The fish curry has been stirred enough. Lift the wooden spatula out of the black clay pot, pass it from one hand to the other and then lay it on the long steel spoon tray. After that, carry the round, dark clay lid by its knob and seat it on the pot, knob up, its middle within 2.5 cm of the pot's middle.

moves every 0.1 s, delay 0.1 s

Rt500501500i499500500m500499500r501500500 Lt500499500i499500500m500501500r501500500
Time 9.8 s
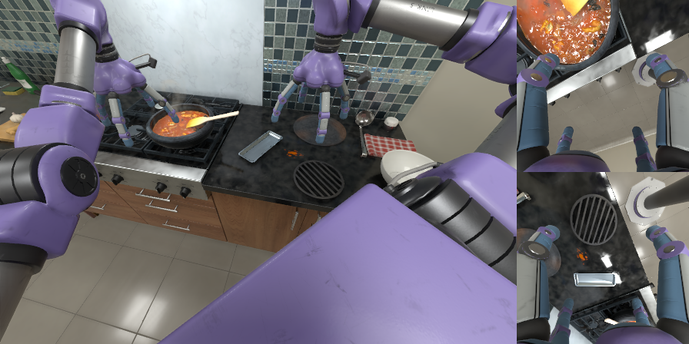C549 R542581381500600500400500492196t500390679i609500679m500609679r391500679 L405587384500600500600500508195t500610679i610500679m500390679r390500679

R496504507501501503500t500512500i488500500m500488500r512500500 L500501500501500497500t500488500i488500500m500512500r512500500
R489510518503502507500 L499502501503501493500i488500500m500512500r512500500
R482517528504503510500t500510499i489500499m500489499r511500499 L498503501505501490500t500490500i489500500m500511500r511500500
R476520533505503513500t500506499i490500499m500490499r510500499 L497503500507501487500t500494500i489500500m500511500r511500500
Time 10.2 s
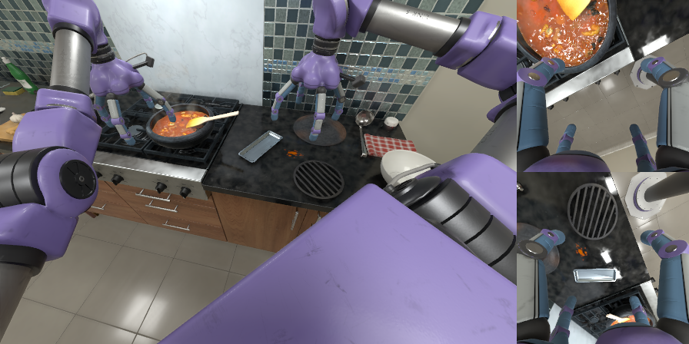C549 R537585388491600503401492494175t500403679i597500679m500597679r403500679 L405588385508600504599491507175t500598679i597500679m500403679r403500679

R473521534506504516500t500505500i489500500m500489500r511500500 L496503499508501485500t500495500i489500500m500511500r511500500
R471522534505504517500t500506500i488500500m500488500r512500500 L495503500509501484500t500495500i489500500m500511500r511500500
R470522531504504518500t500507500i487500500m500487500r513500500 L495502499510501484500t500493500i489500500m500511500r511500500
R470519527504505518500t500508500i488500500m500488500r512500500 L493501496511500485500t500492500i489500500m500511500r511500500
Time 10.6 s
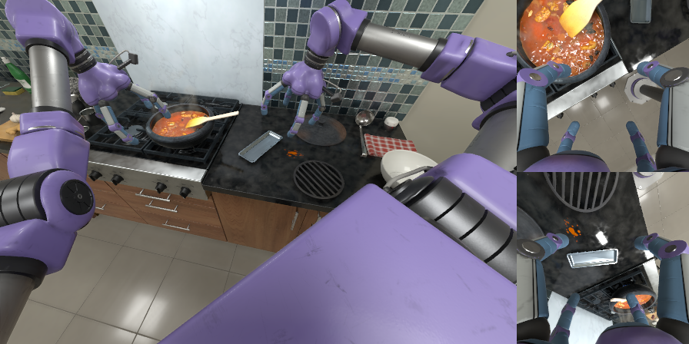C549 R525595401469595510405469498152t500411679i582500679m500582679r418500679 L404589385530594517595469503155t500590679i584500679m500416679r416500679

R470519524503505518500t500508500i488500500m500488500r512500500 L493501494511499485500t500492500i489500500m500511500r511500500
R471518522503505518500t500509500i488500500m500488500r512500500 L494502493511499485500t500491500i489500500m500511500r511500500
R471516519502504518500t500509500i488500500m500488500r512500500 L492503490511499486500t500491500i488500500m500512500r512500500
R472515516502504518500t500510500i488500500m500488500r512500500 L492504487512498486500t500491500i488500500m500512500r512500500
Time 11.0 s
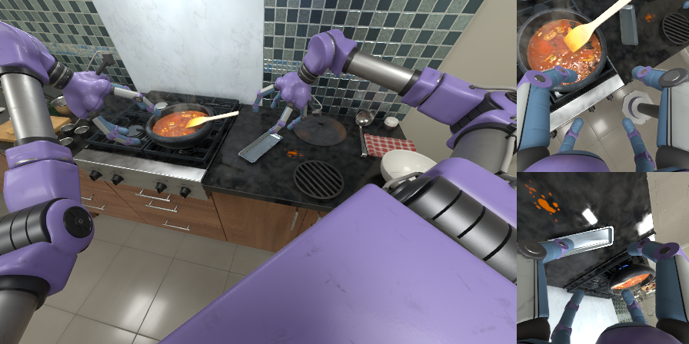C548 R513602410447583516416446503127t500422679i568500679m500568679r432500679 L402589383548582532587450497129t500579679i570500679m500430679r430500679

R474515514502505518500t500510500i488500500m500488500r512500500 L492506485512497486500t500491500i488500500m500512500r512500500
R476514512502505518500t500512500i488500500m500488500r512500500 L492508482511497486500t500491500i488500500m500512500r512500500
R477513510501505519500t500512500i488500500m500488500r512500500 L492510479511497486500t500489500i488500500m500512500r512500500
R479512509501506519500t500512500i488500500m500488500r512500500 L493511477511498485500t500488500i487500500m500513500r513500500
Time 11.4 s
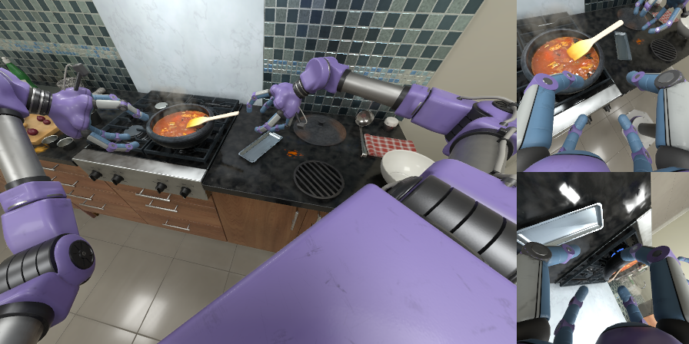C549 R502607415429567521433426507098t500436679i554500679m500554679r446500679 L399591376560564548576435491103t500567679i556500679m500444679r444500679

R481510507501506518500t500512500i488500500m500488500r512500500 L493512474511498485500t500488500i487500500m500513500r513500500
R482510505501506518500t500512500i488500500m500488500r512500500 L492513471510498485500t500487500i487500500m500513500r513500500
R484510503501507518500t500512500i488500500m500488500r512500500 L492513469510498484500t500487500i487500500m500513500r513500500
R486509502502508517500t500512500i495500500m500495500r505500500 L490513467509499484500t500487500i494500500m500506500r506500500
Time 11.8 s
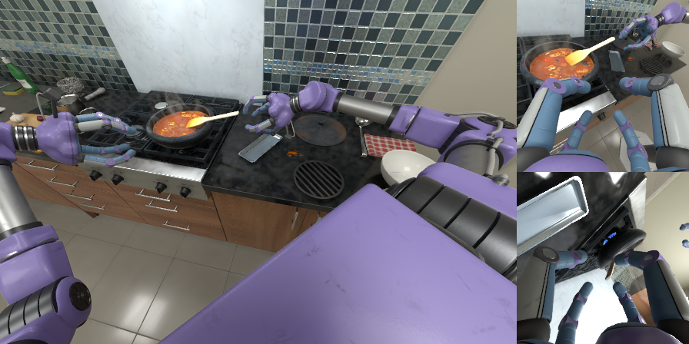C549 R494611418416546529456411511069t500451679i539500679m500539679r461500679 L396595364570542558561423483071t500550679i540500679m500460679r460500679

R488508500502508516500t500512500i495500500m500495500r505500500 L488512466509500484500t500487499i494500499m500506499r506500499
R490508499501509516500t500502500i498500499m500498499r502500499 L487510467508500484500t500497499
R492506497501510516500t500504498i488500496m500488496r512500496 L487507470507500486500t500495498i488500496m500512496r512500496
R494506496502510516500t500505500i499500500m500499500r501500500 L488504475505501489500t500496500i499500500m500501500r501500500
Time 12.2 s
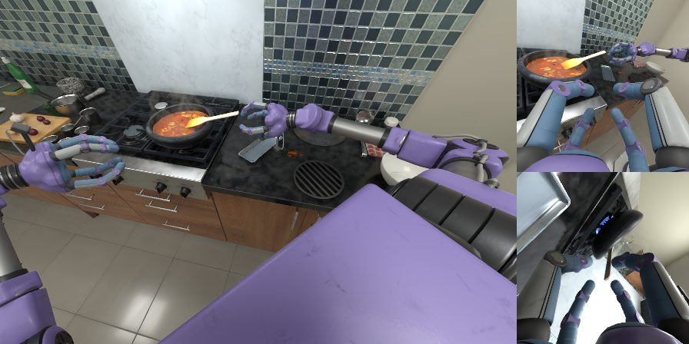C548 R489613418412525541479403514054t500460678i533500678m500533678r467500678 L391598350576519563543414473054t500541678i533500678m500467678r467500678

R496506495502511515500t500507499i494500498m500494498r506500498 L492502485503501493500t500497501
R497505493502513513500t500510497i488500495m500488495r512500495 L496501494t500497501
R498503491501514512500t500500501i504500501m500504501r496500501 Lt500498499i497500499m500503499r503500499
R498501491501514511500 L500501500t500493496i488500495m500512495r512500495
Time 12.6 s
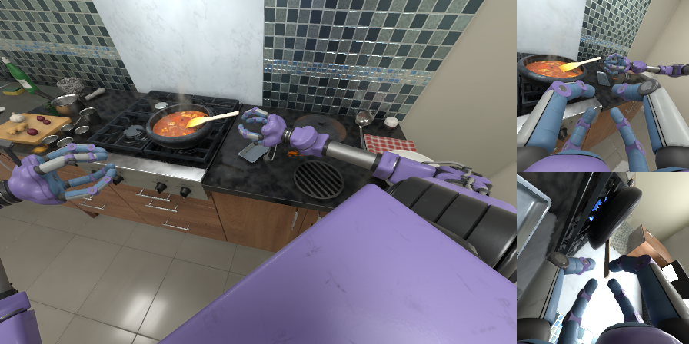C549 R488614416418506557501401513036t500469677i525500675m500525675r475500675 L389598346577512562538412471050t500536679i534500678m500467678r467500678

R498499490500514510500i510500504m500510504r490500504 Lt500499500i501500500m500499500r499500500
R499497489500515509500 Li505500502m500495502r495500502
R500494489499516508500
R500491490499516507500
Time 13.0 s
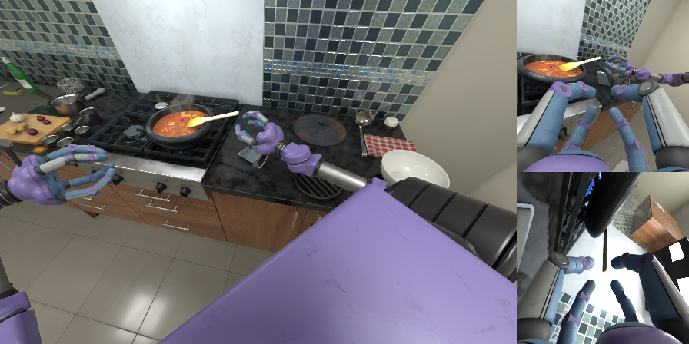C549 R489612412432496574517402511050t500465679i534500679m500534679r466500679 L389599346577512562538412471049t500535678i533500678m500467678r467500678

R500488493498516506500
R501486495497515506500
R501485498496515506500
R502486502495515505500
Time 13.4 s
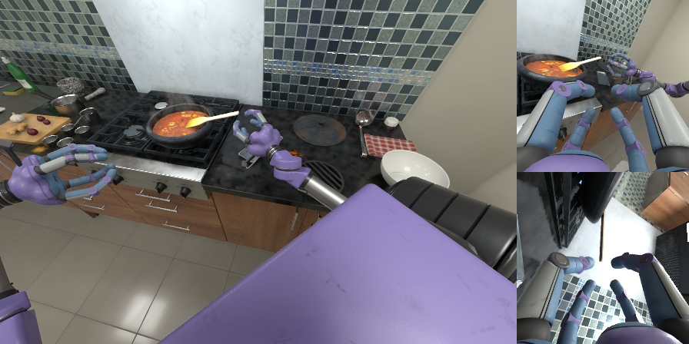C549 R490607410451495587528404510050t500465679i534500679m500534679r466500679 L389599346577512562538412471050t500535679i534500679m500466679r466500679

R501488506494515505500
R501492510493515505500
R498496513492514506500
R494500515491513506500
